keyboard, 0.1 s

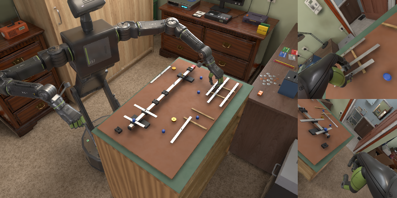R -382 914 758, 0 100 1, 89 0 -46, 15, tips 18 26 107, 17 68 107, 6 43 74, -10 40 66, -21 39 60. L 400 1016 1169, 0 100 0, -79 0 62, 17, tips 15 -32 124, 23 -64 125, 7 -63 125, -10 -40 66, -22 -39 59. Base. Camera 1926, -2 70 72, 100 3 0

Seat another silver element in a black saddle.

L> f2 z2 index 0 1 -1
